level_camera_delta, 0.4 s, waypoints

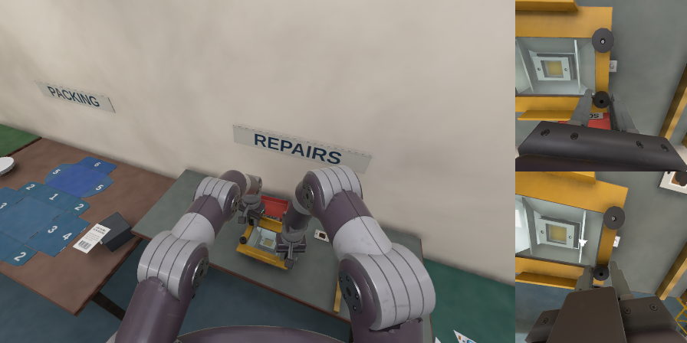R 109 794 390, 0 100 1, 100 0 0, 33. L -22 794 537, 0 100 1, -85 -1 52, 33. Base. Camera 1842, 0 69 72, 100 0 0

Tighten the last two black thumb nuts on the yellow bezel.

R500500500500501500467 L499500500500500500467 B500500500
